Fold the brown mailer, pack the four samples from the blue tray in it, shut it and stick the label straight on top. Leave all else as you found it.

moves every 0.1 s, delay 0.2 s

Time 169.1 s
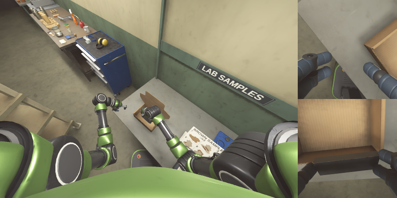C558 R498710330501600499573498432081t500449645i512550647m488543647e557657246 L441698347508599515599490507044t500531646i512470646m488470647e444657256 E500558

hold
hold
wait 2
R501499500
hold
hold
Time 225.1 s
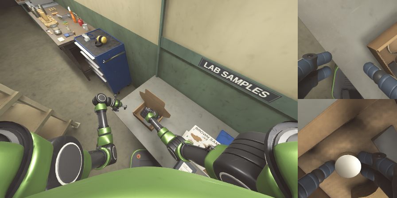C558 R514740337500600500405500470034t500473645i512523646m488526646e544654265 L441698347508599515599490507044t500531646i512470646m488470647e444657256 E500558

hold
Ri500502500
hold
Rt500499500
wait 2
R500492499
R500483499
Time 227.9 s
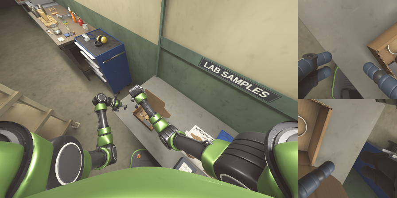C558 R474687363461585535414453518036t500473646i512526646m488526646e532648278 L441698347508599515599490507044t500531646i512470646m488470647e444657256 E500558

hold
R500498500
hold
hold
R501501500 L500501499
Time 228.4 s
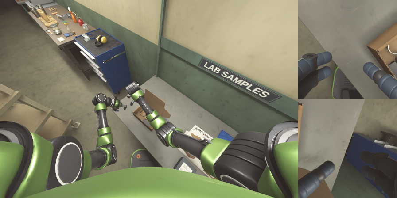C558 R467683367457581540419446523036t500473646i512526646m488526646e529645282 L442698347508599515599490507044t500531646i512470646m488470647e444657256 E500558

R501507499e500508501 L500507499e500508502
R501516499e500517501 L501516499e500517501
R502526499e500525500 L501526499e500525501
R501532499e500528500 L501532499e500528501
R501533499e500528500 L501532499e500528501
R501530499e500528500 L501530499e500528501
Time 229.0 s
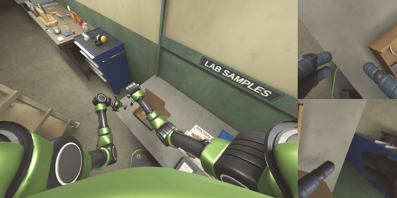C558 R467683367457581540419446522036t500473646i512526646m488526646e529645282 L441699347509599515599490507044t500531646i512470646m488470647e444657256 E500558

R501527499e500528500 L501527499e500528501
R501526499e500528501 L501526499e500528501
R501522499e499527501 L501522499e499528502
R501514499e499520501 L501514499e499521502
hold
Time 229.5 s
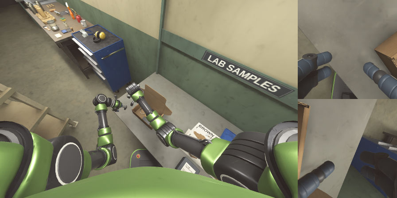C558 R467685367457581540419446522036t500473646i512526646m488526646e529645281 L441700347508599515599490507044t500531646i512470646m488470647e444657256 E500558

hold
hold
hold
B500501499
B498506494
B496513485
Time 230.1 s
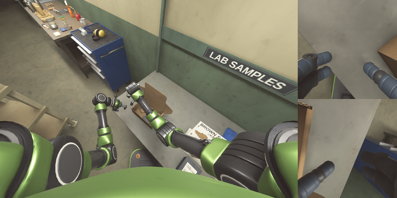C558 R467683367457581540419446522036t500473646i512526646m488526646e529645282 L441698347509599515599490507044t500531646i512470646m488470647e444657256 E500558

B494521476
B492529467
B490537459
B489543451
B488549445
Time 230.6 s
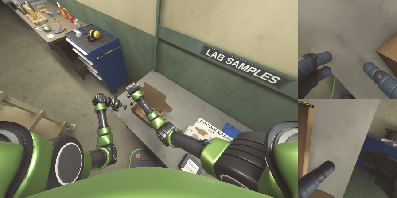C558 R466683367457581540419446522036t500473646i512526646m488526646e527645280 L441698347508599515599491507044t500531646i512470646m488470647e441657256 E500558

B487554438
B486559433
R500499499 B485563429
B484567426
B484569423
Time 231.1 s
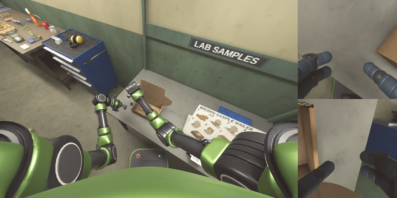C558 R467683368457581540419446522036t500473646i512526646m488526646e528645282 L441698347508599515599491507044t500531646i512470646m488470647e443657256 E500558

B485570421
B485569421
B484568423
B484566425
B485564428
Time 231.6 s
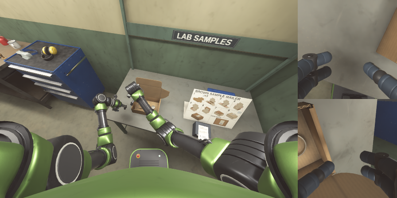C558 R467683368457581540419446522036t500473646i512526646m488526646e529645283 L441698348508599515599490507044t500531646i512470646m488470647e444657257 E500558

B486560432
B487555438
B488550444
B489544450
B490537457
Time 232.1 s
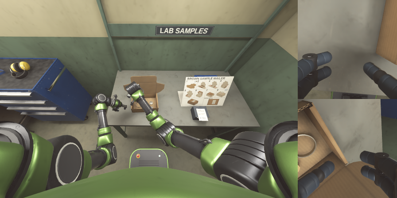C558 R467683368457581540419446522036t500473646i512526646m488526646e528645281 L442698348509599515599490507044t500531646i512470646m488470647e442657257 E500558

B492530466
B494522475
B496514484
B498506492
hold
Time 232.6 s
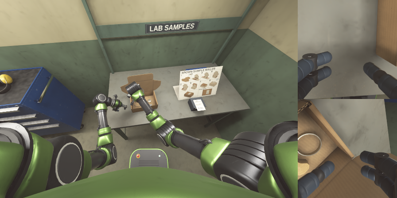C558 R468683368457581540419446522036t500473646i512526646m488526646e529645282 L442698348509599515599490507044t500531646i512470646m488470647e444657256 E500558

hold
hold
hold
hold
R508488503502505505500 L499491504507504501500
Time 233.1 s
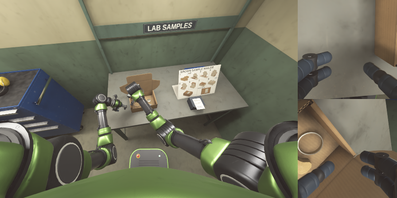C558 R467683367457581540419446523036t500473646i512526646m488526646e528645281 L441698347508599515599491507044t500531646i512470646m488470647e443657256 E500558

R516477507504510509500 L499484510513508502500
R523468511506514513500 L499477514519512504500
R525466511507516515500 L499475515520513504500
R524465512507516515500 L498474516521513504500
R523465512507516515500 L497475516521513504500
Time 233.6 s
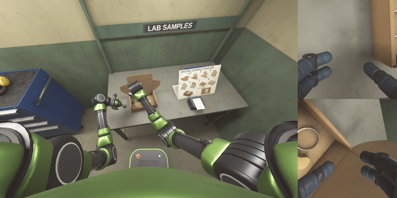C558 R471678369455576546425439527036t500473646i512526646m488526646e532646280 L441695350508597525600492499044t500531646i512470646m488470647e444657255 E500558

R523464513507516515500 L497475516521513504500
R524465513507516515500 L497476516521513504500
R524465513507516515500 L497475516521513504500
R524465512507516515500 L497475516521513504500
R523465512507516515500 L497475516521513504500
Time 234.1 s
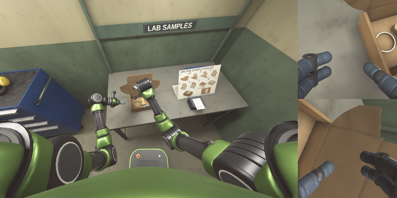C558 R480663375453561564447423535036t500473646i512526646m488526646e538649278 L440684358510586550598500480044t500531646i512470646m488470647e444657254 E500558

R523464512507516516500 L497476517521514504500
R523464513507516515500 L497476517521514504500
R522466512507515515500 L497476517521513504500
R516476508505511510500 L497475517521513503500
L497476516520512503500
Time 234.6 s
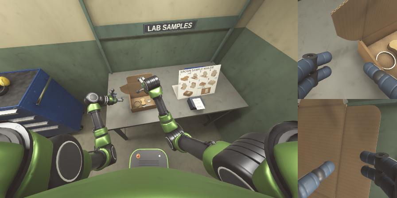C558 R489649381458545579473411536036t500473646i512526646m488526646e542651276 L438674365517569570592514464044t500531646i512470646m488470647e443657255 E500558

L497483511515509502500
hold
R501499499 L500496501
hold
hold
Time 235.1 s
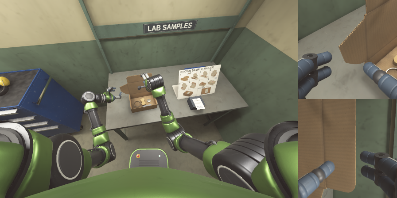C558 R493643384462538585484407534036t500473646i512526646m488526646e543651276 L437666371527551581585527455044t500531646i512470646m488470647e441656258 E500558

R501499499
hold
hold
L502499499
hold
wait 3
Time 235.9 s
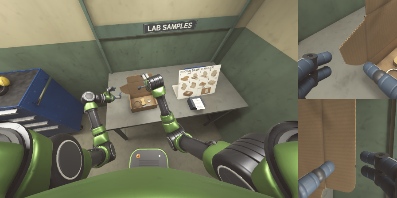C558 R493643384462538585484407534036t500473646i512526646m488526646e543651276 L437666372527551582585527455044t500531646i512470646m488470647e441656258 E500558

R497500515498500500500
R493501530496500499500t500505499i500497500m500496500
R490503541494500498500i500496500
R490506540493500497500t500505500i500496500m500495500
R493513527493500496500t500504500i500496500m500495500
R497517513492500496500t500504500i500496500m500496500
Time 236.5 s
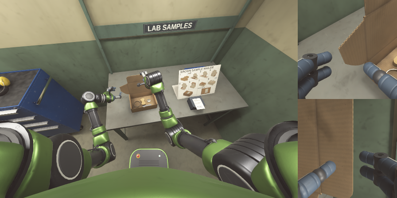C558 R491643391463541583483409537031t500476645i512524646m488524646e540647283 L437666372527551582585527455044t500531646i512470646m488470647e441656258 E500558

R501516500494500497500t500505500i500496500m500496500
R503510492t500504500i500499500m500496500
R504507489497500499500t500504500i500499499m500495500
R504505488t500504500i500498499m500495500
R503504488t500499501m500499500
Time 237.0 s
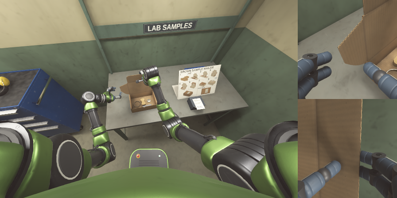C558 R490649397465550579479413545021t500483645i512523647m488519647e537643290 L438666371527551582585527455044t500531646i512470646m488470647e441656258 E500558

R503504488500500500500t500507497i500489497m500493497
R503503487501500500500t500516492i500481494m500485494
R503502488t500524487i500477492m500480491
R503500491502500501500t500521489i500481493m500484493
R502500495i500482493m500485493
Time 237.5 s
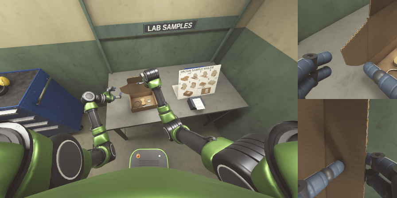C558 R491651393465551578479414547011t500488643i512519646m488513645e538645287 L438666371527551582585527455044t500531646i512470646m488470647e441656258 E500558

hold
Rm500484493
Rt500517492
hold
R502503495503500501500
R503508488507500502500
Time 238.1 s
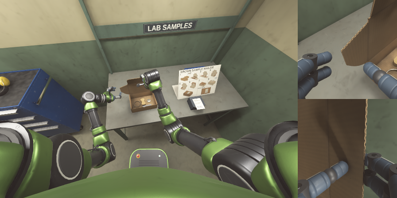C558 R491651391465551579480414546004t500492641i512516645m488510645e539646285 L438666372527551582585527455044t500531646i512470646m488470647e441656258 E500558

R505515483511500504500i500481492m500483492
R505522480514500506500 L501499499
R505528483516499507500
R504532487517499508500t500511495i500480492m500481491
R503534492518499508500
